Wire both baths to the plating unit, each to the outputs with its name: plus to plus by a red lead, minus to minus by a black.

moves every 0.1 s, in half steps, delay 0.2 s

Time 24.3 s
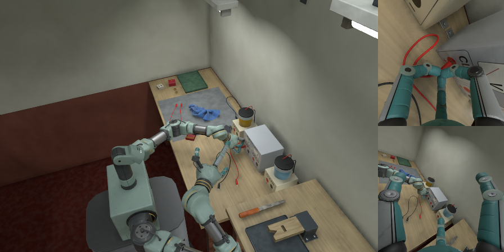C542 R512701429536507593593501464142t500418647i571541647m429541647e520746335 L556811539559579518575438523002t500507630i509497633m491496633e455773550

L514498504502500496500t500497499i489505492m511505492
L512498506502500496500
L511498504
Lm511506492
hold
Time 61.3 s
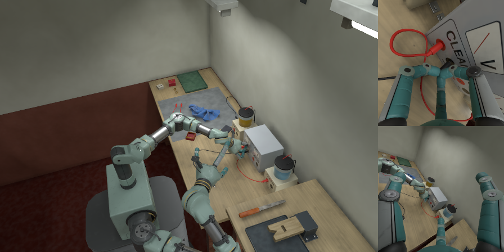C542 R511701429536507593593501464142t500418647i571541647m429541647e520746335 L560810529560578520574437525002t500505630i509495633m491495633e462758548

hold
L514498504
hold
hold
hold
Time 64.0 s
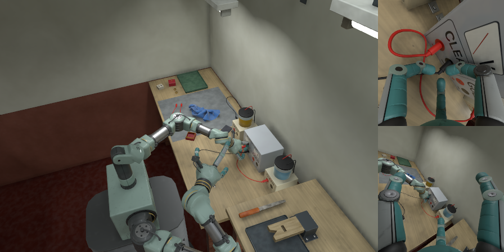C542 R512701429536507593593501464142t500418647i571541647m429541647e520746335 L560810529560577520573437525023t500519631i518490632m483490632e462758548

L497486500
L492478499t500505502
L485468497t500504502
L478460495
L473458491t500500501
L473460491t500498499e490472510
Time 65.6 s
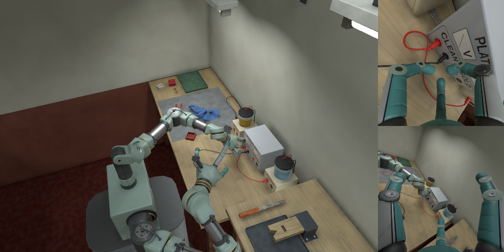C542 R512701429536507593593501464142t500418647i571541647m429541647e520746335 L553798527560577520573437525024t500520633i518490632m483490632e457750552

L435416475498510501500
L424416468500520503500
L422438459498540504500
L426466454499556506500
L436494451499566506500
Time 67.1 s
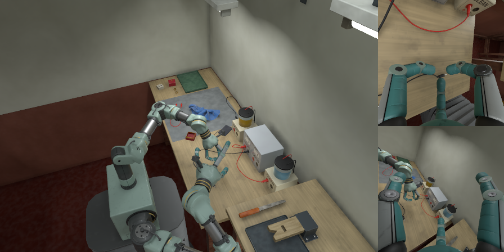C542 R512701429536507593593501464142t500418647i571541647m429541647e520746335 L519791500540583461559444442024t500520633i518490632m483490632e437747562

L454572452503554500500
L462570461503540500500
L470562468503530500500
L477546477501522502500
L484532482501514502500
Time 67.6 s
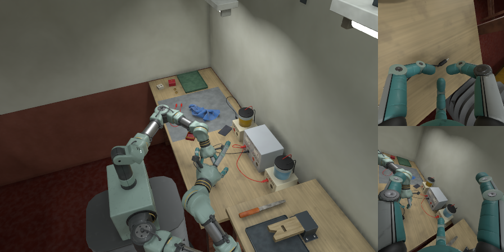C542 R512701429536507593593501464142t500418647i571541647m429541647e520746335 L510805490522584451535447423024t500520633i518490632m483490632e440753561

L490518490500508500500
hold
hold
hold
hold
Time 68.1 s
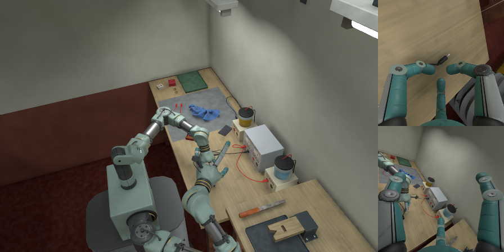C542 R512701429536507593593501464142t500418647i571541647m429541647e520746335 L508809488519585450530447421024t500520633i518490632m483490632e441755560

L499506493500502500500
L502518486500504500500
L505530478
L507536474502504499500
L507536474502504499500
L505530478
L504524482500502500500
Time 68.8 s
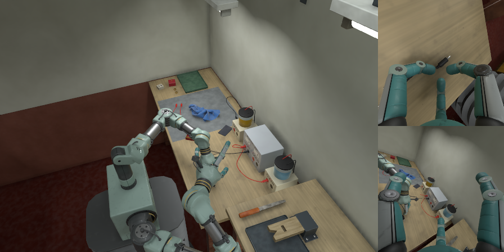C542 R512701429536507593593501464142t500418647i571541647m429541647e520746335 L509814485517585450528447420024t500520633i518490632m483490632e445758559

L503520488t500496500i497502501m503502501
L501514494t500495500i496502501m504502501
L498510497i496502500
Lt500496500i495503500m505503500
L499502498t500496500i495503500m505503500
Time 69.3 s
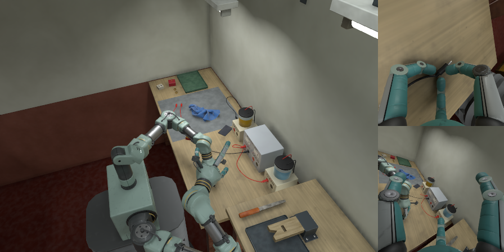C542 R512701429536507593593501464142t500418647i571541647m429541647e520746335 L510820482517585450527447420018t500516633i515491633m485492633e447761557

Lt500496500m505503500
Lt500501500i495503500m501500500
Li495503500m500500499
L499500498t500499499i498501498m504502497
Lt500495498i496502496m507504496
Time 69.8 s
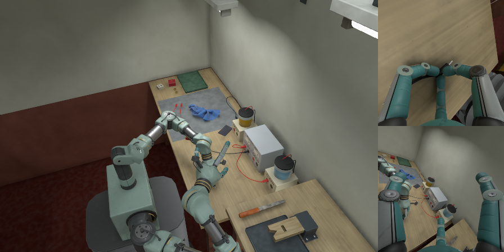C542 R512701429536507593593501464142t500418647i571541647m429541647e520746335 L510820482517585450527447420009t500513633i510494634m488493634e447761557

hold
hold
Li495502496m506503496
Li494503496m507503495
Lt500498500m507504495
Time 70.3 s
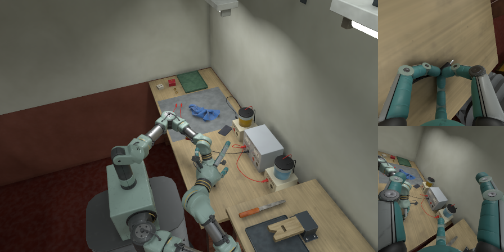C542 R512701429536507593593501464142t500418647i571541647m429541647e520746335 L510820482517585450527447420005t500510630i510495633m490495633e447761557

Lt500498499i493503495m508504494
Lt500497499i492504494m509504493
L497496500i491504494m510505493
L497490500t500497499i490504493m510505492
L497476500t500499500i491503494m509504494
L499464498t500498500
L499446498
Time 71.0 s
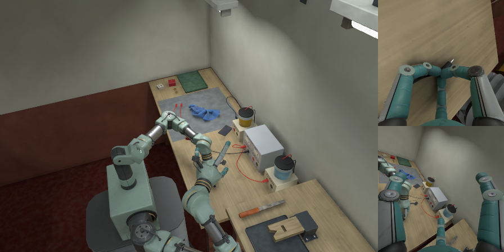C542 R512701429536507593593501464142t500418647i571541647m429541647e520746335 L510820482517585450527447420002t500507629i509497632m491496633e447760557

L500430497500498500500
L511420491500488500500i492503495m508503495e510458497
L526418482497472500500t500499500i492502495e518456491
L546430471497454500500e534462481
L563452461496438498500e546478474
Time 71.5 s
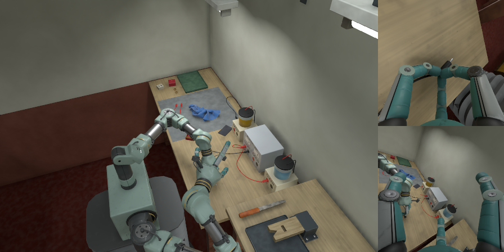C542 R512701429536507593593501464142t500418647i571541647m429541647e520746335 L511808481519585450530447421002t500507629i509497633m491497633e448754557

L574474455496428495500e560492463
L580486450495422494500
L580494447495420494500
L580494447495418494500t500498500i491503494m509503494
L582494449495418494500t500498499i490504493m510504493
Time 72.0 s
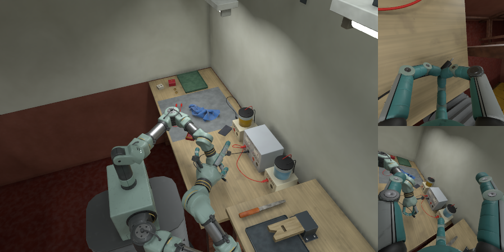C542 R512701429536507593593501464142t500418647i571541647m429541647e520746335 L525800474540583462561445443002t500507630i509497633m491497633e460751550

L583494447497418492500t500497499i489504493
L583494447498418491500m511505492
L583496447498418491500
L589502451499420493500i489504492e589474361
L597512455501422492500t500497498e583464346
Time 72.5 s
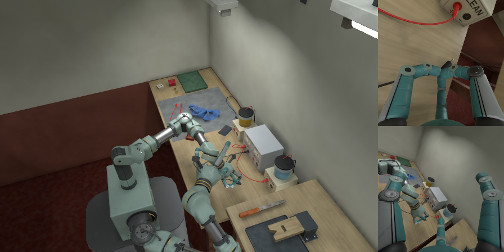C542 R512701429536507593593501464142t500418647i571541647m429541647e520746335 L543800464558581490579441485001t500507630i509497633m491497633e479749530

L598526469502434493500e566468357
L593542488501456494500e546488387
L582546507499476496500
L568542518500490497500
L550528519
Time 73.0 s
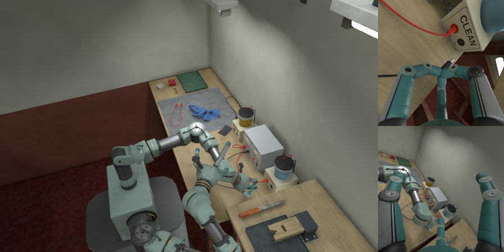C542 R512701428536507593593501464142t500418647i571541647m429541647e520746335 L563805457560578518575438521001t500507630i509497633m491497633e492745505

L538514516
L527504509
L518500506
L511498504
hold
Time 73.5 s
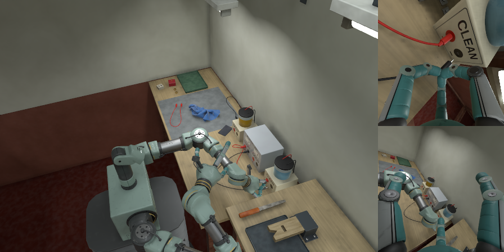C542 R512701428536507593593501464142t500418647i571541647m429541647e520746335 L573810461560578520574437523001t500507630i509497633m491497633e493749501

hold
hold
hold
hold
hold
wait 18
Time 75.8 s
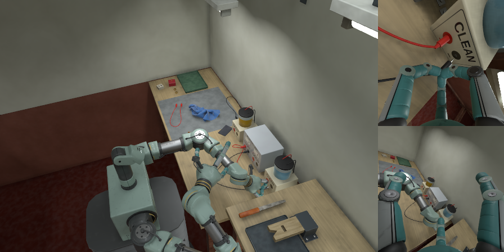C542 R512701428536507593593501464142t500418647i571541647m429541647e520746335 L575810461560578519574437523001t500507630i509497633m491497633e493749501

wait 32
L500498503
L502498506499502498500
L505498506
L505498506
L507496505
L507496505
L508496504
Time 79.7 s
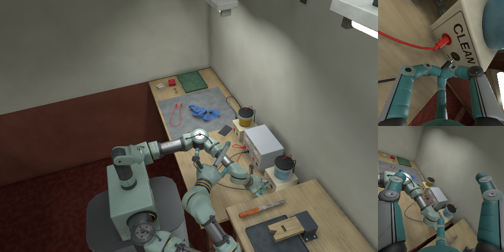C542 R512701428536507593593501464142t500418647i571541647m429541647e520746335 L576810462560577519574437523001t500507630i509497633m491497633e493750502

L508498504
L509498505
L508496504
L507496505502500499500
hold
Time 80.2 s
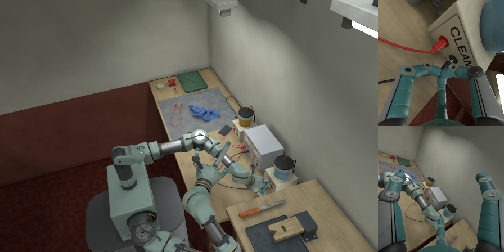C542 R512701428536507593593501464142t500418647i571541647m429541647e520746335 L578810462560578518574437523001t500507629i509497633m491496633e494750501

hold
hold
hold
hold
hold
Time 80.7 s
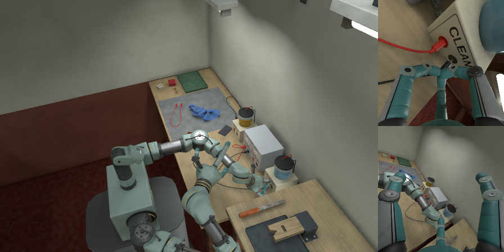C542 R512701428536507593593501464142t500418647i571541647m429541647e520746335 L578810462560578519574437522001t500506629i509496633m491496633e494750500

hold
hold
hold
hold
hold
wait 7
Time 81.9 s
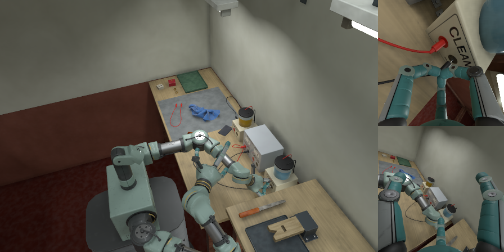C542 R512701428536507593593501464142t500418647i571541647m429541647e520746335 L578810462560578519574437522001t500506629i509496633m491496633e494750500

Lt500497499
hold
hold
L492496499
L485496497
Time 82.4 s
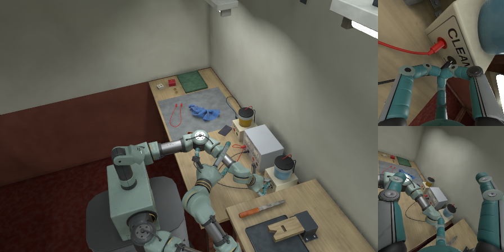C542 R512701428536507593593501464142t500418647i571541647m429541647e520746335 L579810463561577519574437522001t500506630i509497633m491496633e494750500

L479496496
L479496496
L482496496
L485498497
hold
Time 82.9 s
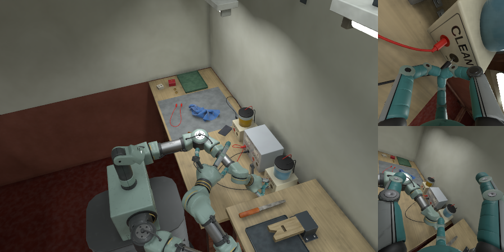C542 R512701428536507593593501464142t500418647i571541647m429541647e520746335 L576810462561577519574436522001t500506630i509497633m491496633e493750502

L492498499
hold
hold
hold
hold
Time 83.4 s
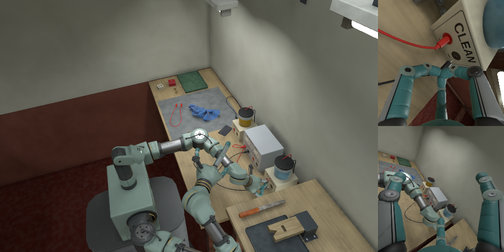C542 R512701428536507593593501464142t500418647i571541647m429541647e520746335 L575810461561577519574436522001t500506630i509497633m491496633e493749502

L501498502
L504498502499502498500
L505500503
L505498503
L507498505
L508496504
L508498504
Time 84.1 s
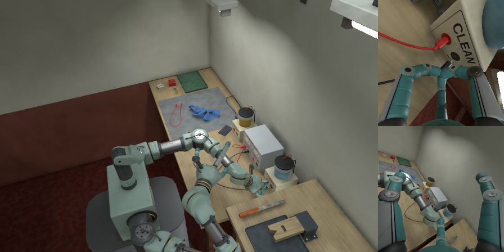C542 R512701428536507593593501464142t500418647i571541647m429541647e520746335 L576811462561577518574436522001t500506630i509497633m491496633e493750502

L508498504
L508498504
L508496504
L505496503
hold
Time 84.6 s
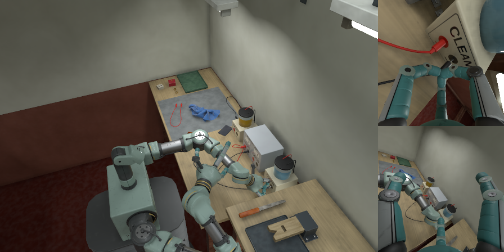C542 R512701428536507593593501464142t500418647i571541647m429541647e520746335 L578811462561577518574436522001t500506630i509497633m491496633e494751501

hold
hold
hold
hold
hold
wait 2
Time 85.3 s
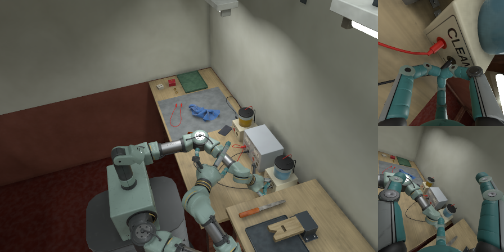C542 R512701428536507593593501464142t500418647i571541647m429541647e520746335 L579811463561577518574436522001t500506630i509497633m491496633e494751501

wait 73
L492498499
L485498497
L479498496
L478496495
L482496496t500498499i491503494m509503494
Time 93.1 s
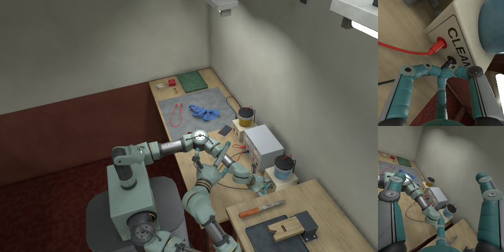C542 R512701428536507593593501464142t500418647i571541647m429541647e520746335 L578811462561577518574436522001t500507630i509497633m491497633e493751501

L486496498
L489496499
hold
hold
hold
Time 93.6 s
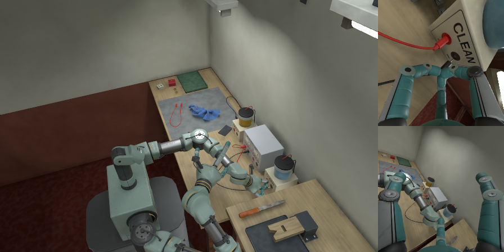C542 R512701428536507593593501464142t500418647i571541647m429541647e520746335 L575811461561577518574436522001t500507630i509497633m491496633e493750502

hold
hold
hold
hold
hold
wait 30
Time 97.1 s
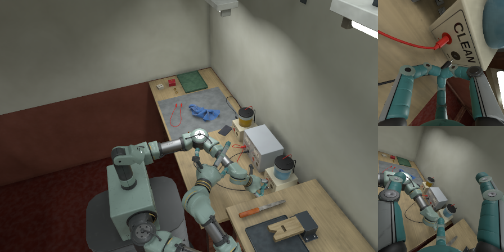C542 R512701428536507593593501464142t500418647i571541647m429541647e520746335 L575810461561577518574436522001t500507630i509497633m491496633e493750502

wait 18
L498498501500502503500
L503500500499502506500
L504500502
L507498502498500504500
L507498505
L508498504
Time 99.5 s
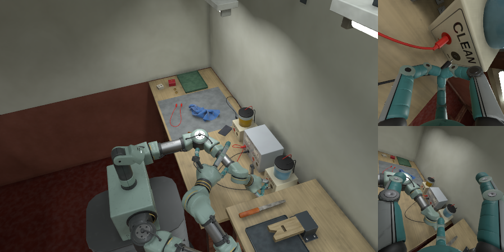C542 R512701428536507593593501464142t500418647i571541647m429541647e520746335 L576811461559579517576438522001t500507630i509497633m491496633e493750501

L508498504
L508496504
L509496505
L509496505
Lt500498499i490504493m510505493
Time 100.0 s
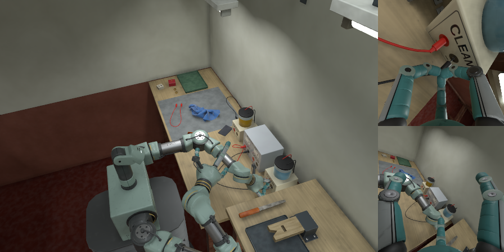C542 R512701428536507593593501464142t500418647i571541647m429541647e520746335 L578811462559579517576439522001t500506630i509496633m491496633e494751500

L508498507t500497499i489505492m511506492
hold
hold
Li488506492
Lm512507491
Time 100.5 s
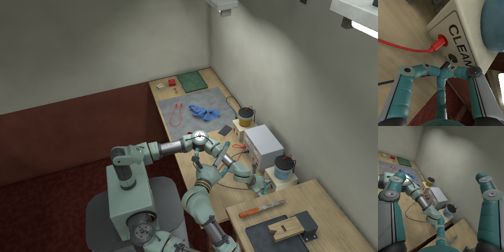C542 R512701428536507593593501464142t500418647i571541647m429541647e520746335 L578811462559579517576439522001t500505630i509495633m491495634e494751500

hold
hold
hold
hold
hold
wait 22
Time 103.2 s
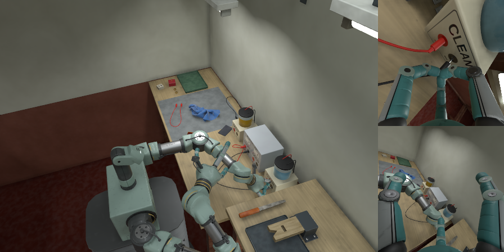C542 R512701428536507593593501464142t500418647i571541647m429541647e520746335 L578811462559579517576439522001t500505630i509495633m491495634e494751500

hold
hold
hold
hold
hold
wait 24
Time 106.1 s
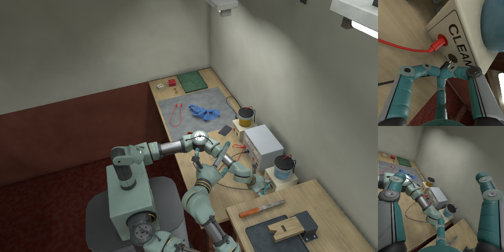C542 R512701428536507593593501464142t500418647i571541647m429541647e520746335 L578811462559579517576439522001t500505630i509495633m491495634e494751500

hold
hold
hold
hold
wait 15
L499498506
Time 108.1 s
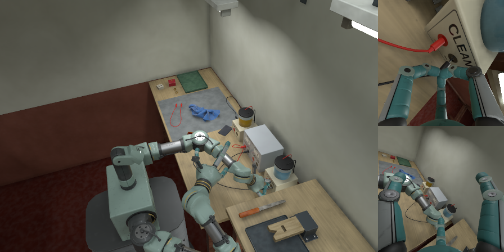C542 R512701428536507593593501464142t500418647i571541647m429541647e520746335 L578811462559579517576439522001t500505630i509495633m491495634e494751500

L492498503
L487498503
L483496501
L482496496
L483496495
L488496497
